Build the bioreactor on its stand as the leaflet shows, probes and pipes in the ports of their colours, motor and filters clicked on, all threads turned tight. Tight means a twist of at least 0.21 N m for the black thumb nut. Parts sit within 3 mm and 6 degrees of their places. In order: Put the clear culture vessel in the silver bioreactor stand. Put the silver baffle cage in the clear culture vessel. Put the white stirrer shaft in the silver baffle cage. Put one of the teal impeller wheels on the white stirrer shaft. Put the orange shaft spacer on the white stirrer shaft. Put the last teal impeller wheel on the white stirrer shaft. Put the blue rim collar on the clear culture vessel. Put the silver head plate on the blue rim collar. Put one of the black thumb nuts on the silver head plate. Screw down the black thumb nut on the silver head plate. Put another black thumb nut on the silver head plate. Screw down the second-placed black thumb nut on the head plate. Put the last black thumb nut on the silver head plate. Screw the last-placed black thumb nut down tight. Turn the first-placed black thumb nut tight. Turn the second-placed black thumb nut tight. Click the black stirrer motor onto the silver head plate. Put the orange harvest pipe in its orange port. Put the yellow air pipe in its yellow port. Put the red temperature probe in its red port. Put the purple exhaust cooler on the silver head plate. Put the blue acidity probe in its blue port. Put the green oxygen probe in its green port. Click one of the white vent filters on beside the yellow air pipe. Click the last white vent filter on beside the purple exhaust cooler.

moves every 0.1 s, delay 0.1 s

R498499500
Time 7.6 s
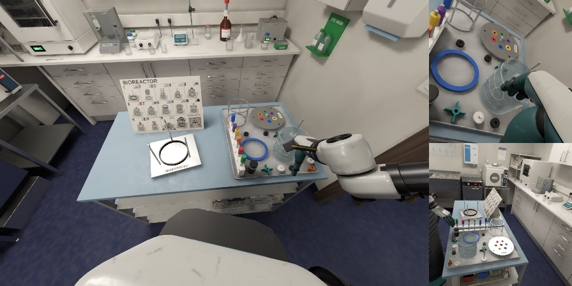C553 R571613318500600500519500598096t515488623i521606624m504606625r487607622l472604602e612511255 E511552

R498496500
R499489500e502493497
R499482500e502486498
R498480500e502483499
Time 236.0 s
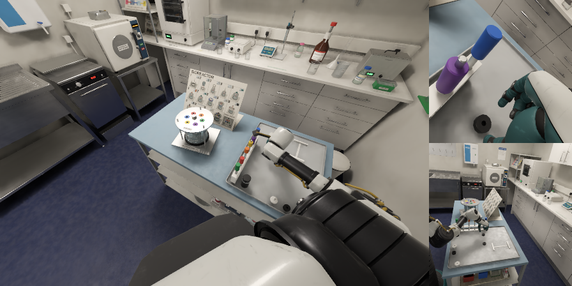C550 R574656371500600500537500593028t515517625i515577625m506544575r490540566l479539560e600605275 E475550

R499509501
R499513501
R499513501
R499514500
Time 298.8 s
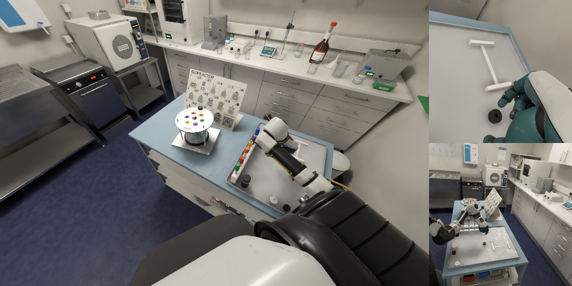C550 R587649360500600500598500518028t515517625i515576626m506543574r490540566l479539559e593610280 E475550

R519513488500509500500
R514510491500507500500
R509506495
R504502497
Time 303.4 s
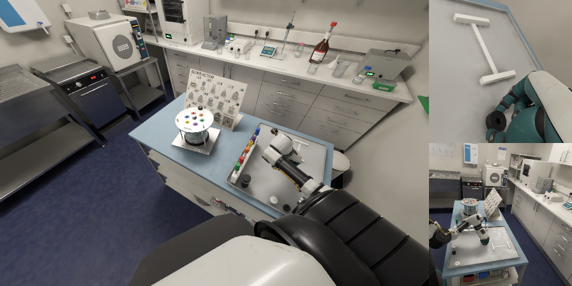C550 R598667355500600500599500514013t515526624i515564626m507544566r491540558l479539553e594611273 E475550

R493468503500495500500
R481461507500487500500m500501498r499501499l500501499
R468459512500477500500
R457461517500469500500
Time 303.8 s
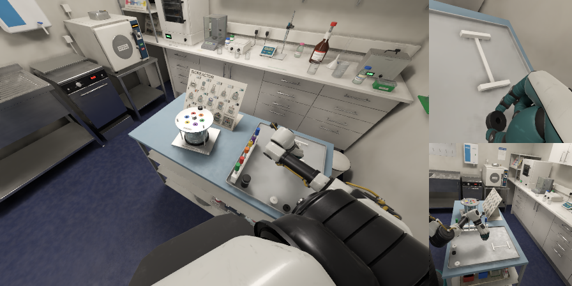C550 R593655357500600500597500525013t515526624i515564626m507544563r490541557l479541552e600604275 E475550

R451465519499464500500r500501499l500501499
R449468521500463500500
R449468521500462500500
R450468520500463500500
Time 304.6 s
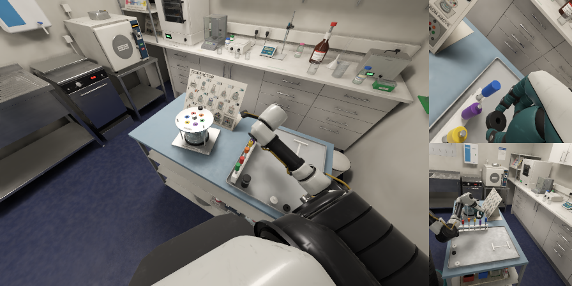C550 R555628373500600500530500596013t515526624i515564626m507545563r490542556l478542551e589610285 E475550

R441472520500463500500
R441475520500465500500
R438478519500466501500
R437481518500467501500
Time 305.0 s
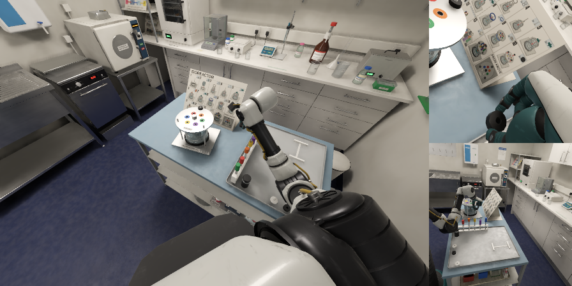C550 R532618381501600499480501598013t515526624i515564626m507545563r490542556l478542551e567617298 E475550

R437483516501469500500
R436486515501471500500
R436489514501473500500
R436492513500475500500
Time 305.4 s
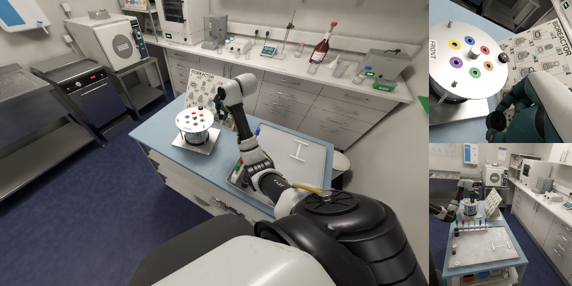C550 R506612388501600500441501580013t515526624i515564626m507545563r490542556l478542551e540614309 E475550

R438494512501477500500
R440496511501479501500
R444497510501482501500
R447498509500484501500
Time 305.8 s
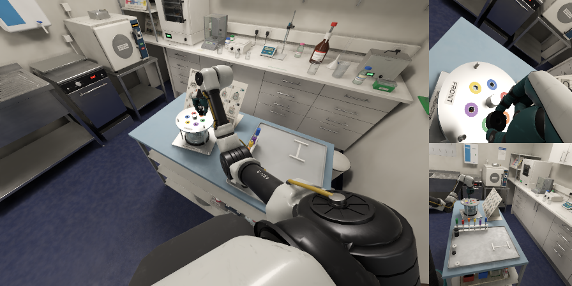C550 R481611394501600500418501558013t515526624i515564626m507545563r490542556l478542551e519604315 E475550

R452498507500485500500
R457499506501486500500
R463500506501488501500
R467502506501490501500
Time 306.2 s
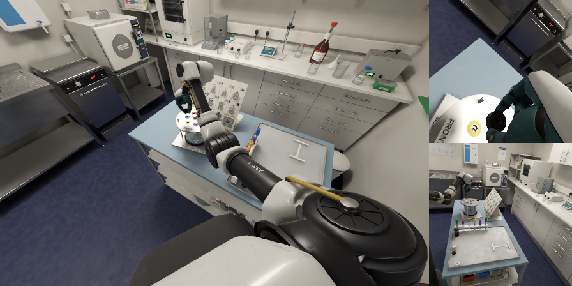C550 R463611397501600500408501539013t515526624i515564626m507545563r490542556l478542551e507592319 E475550

R473505504501492500500
R479508503501494500500
R486509501500496500500
R493509500
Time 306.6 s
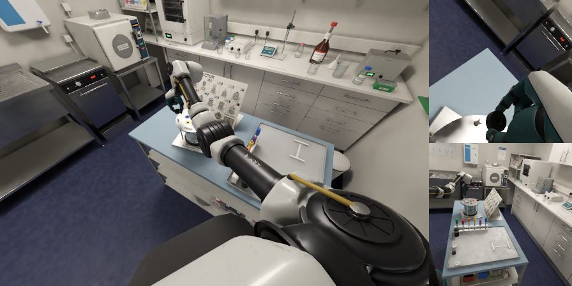C550 R452614399501600500404501529013t515526624i515564626m507545563r490542556l478542551e502581321 E475550

R497507499
R499503498501500501500
hold
hold
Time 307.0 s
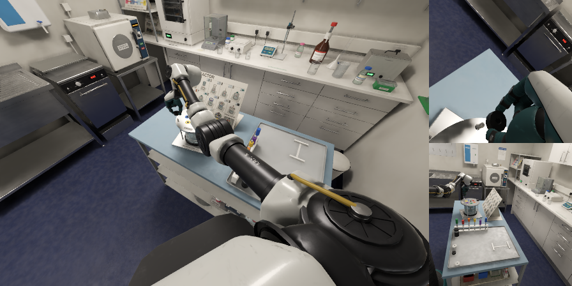C550 R451617399500600500404500528013t515526624i515564626m507545563r490542556l478542551e501580321 E475550

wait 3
R501498498
R501498497
hold
hold
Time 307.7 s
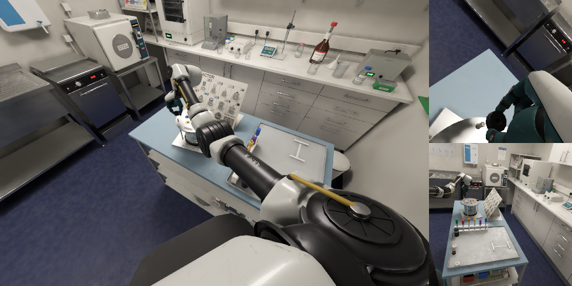C550 R451617399500600500404500528013t515526624i515564626m507545563r490542556l478542551e501581321 E475550

hold
R499499497
R499500496
R499502494
hold
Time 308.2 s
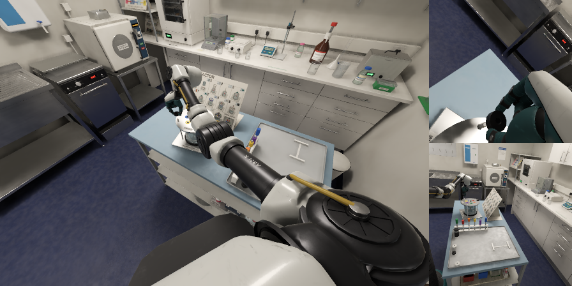C550 R451617399500600500404500528013t515526624i515564626m507545563r490542556l478542551e501582321 E475550

R500501497
R500501498
R500502498
R500503498
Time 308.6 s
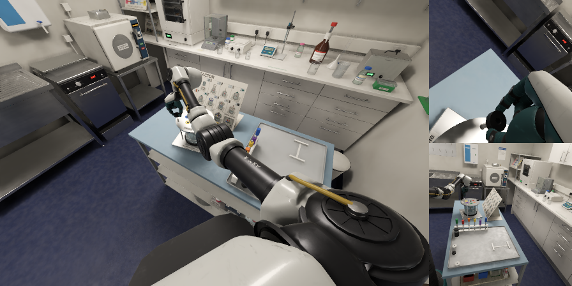C550 R451619398500600500404500528013t515526624i515564626m507545563r490542556l478542551e501583320 E475550

R499503499
R499504499
R500503499
R500503498
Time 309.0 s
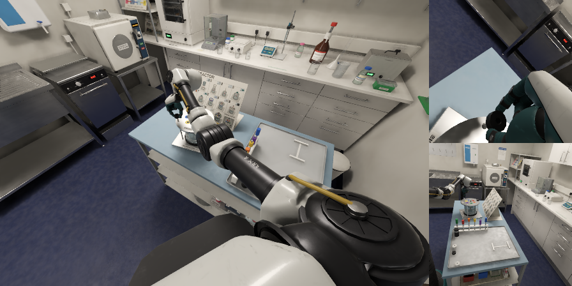C550 R451621398500600500404500528013t515526624i515564626m507545563r490542556l478542551e501584320 E475550

R500504498
R499504498
R499504498
R500503498
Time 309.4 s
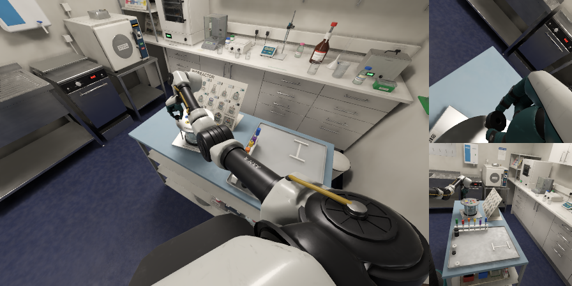C550 R451623398500600500404500528013t515526624i515564626m507545563r490542556l478542551e501584320 E475550

R500504498
R500504498
R500504498
R500504498
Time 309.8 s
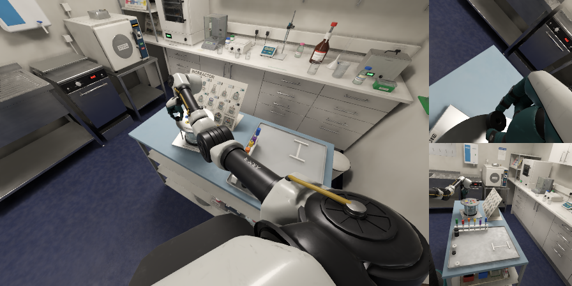C550 R451625398500600500404500528013t515526624i515564626m507545563r490542556l478542551e501585320 E475550

R500503498t503513497i502488497r500501500
R500498498
hold
hold
hold
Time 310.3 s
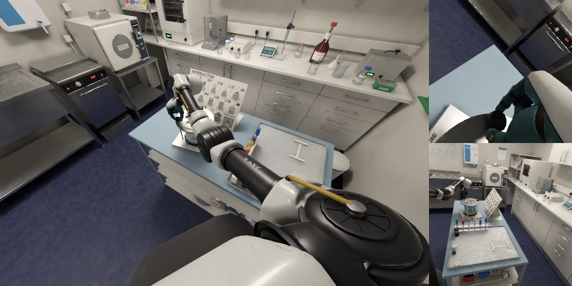C550 R451626398500600500404500528013t515526624i515564626m507545563r490543556l478542550e501585320 E475550

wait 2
Rt501510498i502490498
Rt500503499i500497499m500500501r500500501l500500501
Rt500495500i500504500m500500502r500499502l500499502
Rt498496500i502504500m500500503r500499503
Rt493498500i508502500m500500503l501499502
Rt486503500i513497500r500500502
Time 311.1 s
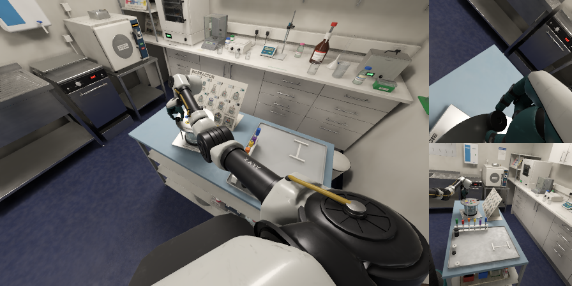C550 R451626398500600500404500528019t514523624i517568626m507545565r490542559l478541552e501585320 E475550

Rt485507500i514493500m500500502
Rt490508500i509492500r500500501l500500501
Rt499509500i501492499r500500501
Rt506510500i495490498m500500501l500500501
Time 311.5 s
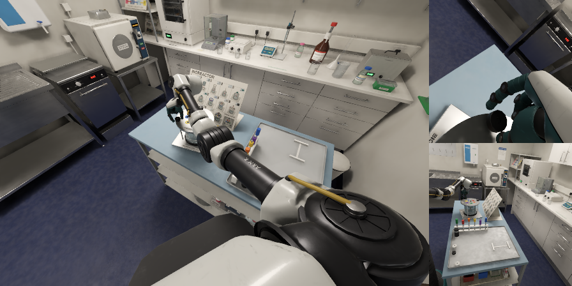C550 R451626398500600500404500528008t498529625i532561626m507545567r490542560l478541554e501585320 E475550

Rt509510499i494490497r500500501
Rt509507500i495493498
Rt509506500i495494498m500500501
Rt510505499i494494498r500500501
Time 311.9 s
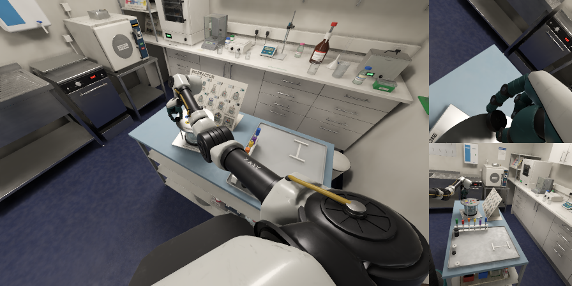C550 R451626398500600500404500528004t501532625i529558626m507545568r490542561l478541555e501585319 E475550

Rt511506498i493494497l500500501
Rt512506498i493494497
Rt513508498i493493497
Rt513509498i494492497
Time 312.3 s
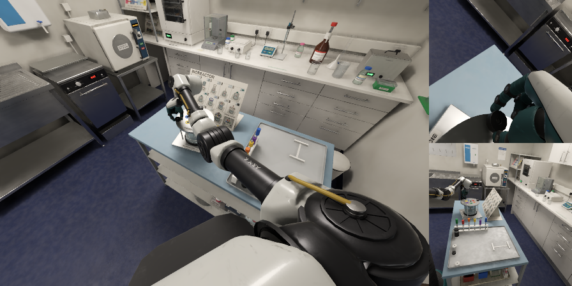C550 R451626398500600500404500528011t506527625i522562626m507545569r490542562l478541555e502585319 E475550

Ri495491497
Rt509511497
Rt505500499i498501500
Rt503497499i499504500
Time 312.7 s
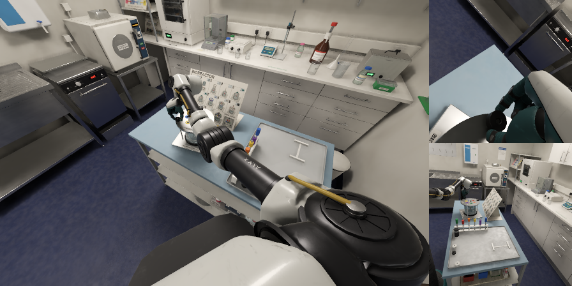C550 R451626398500600500404500528014t515525625i515565626m507545569r490542562l478541556e502585319 E475550

Rt501497500
Rt495498500i505502500
Rt487501500i511499500
Rt483506500i515494500
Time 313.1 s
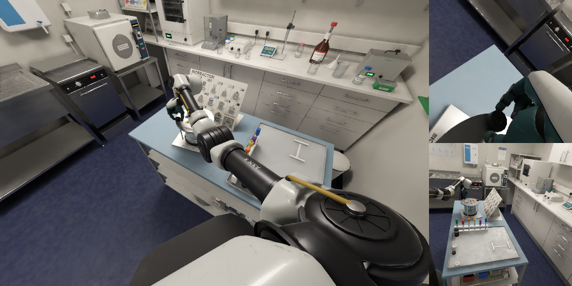C550 R451626398500600500404500528019t513522624i518568626m507545569r490542562l478541556e501585320 E475550

Rt486508500i513493500
Rt495509500i505492499
Rt504510499i498491498
Rt508511499i494489497
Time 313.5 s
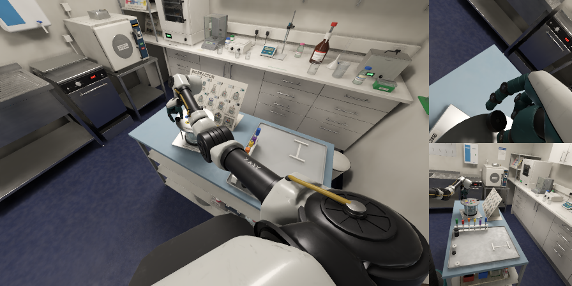C550 R451626398500600500404500528006t498531625i532560626m507545569r490542562l478541556e501585320 E475550

Rt509507500
Rt509506500i495493498
Rt510506499i494494498m500500501
Rt511506499i493494498
Rt512507498i493494497
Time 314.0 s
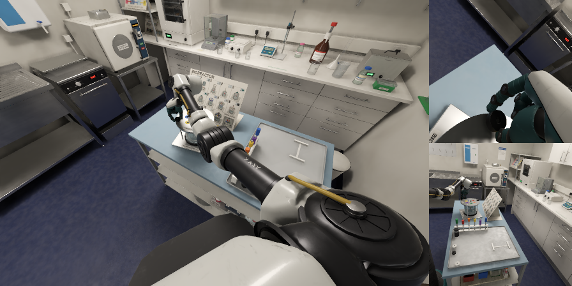C550 R451626398500600500404500528006t501530625i529559626m507545569r490542562l478541556e501585320 E475550

Rt512508498i492494497
Rt513509498i493493497
Ri494491497
Rt510512497
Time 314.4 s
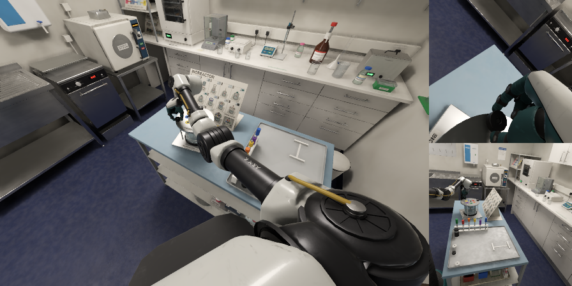C550 R451626398500600500404500528013t509526625i520564626m507545570r490542562l478541556e501585319 E475550

Rt505501499i498500500
Rt503498499i499503500
Rt502496500i499504500
Rt498497500i502503500
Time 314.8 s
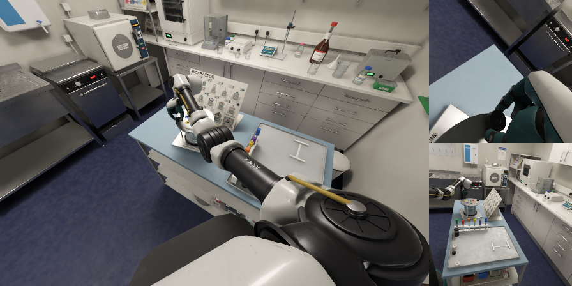C550 R451626398500600500404500528016t516524625i515566626m507545570r490542562l478541556e502585319 E475550

Rt490500500i508501500
Rt484505500i514496500
Rt484508500i515492500
Rt491509500i509492500
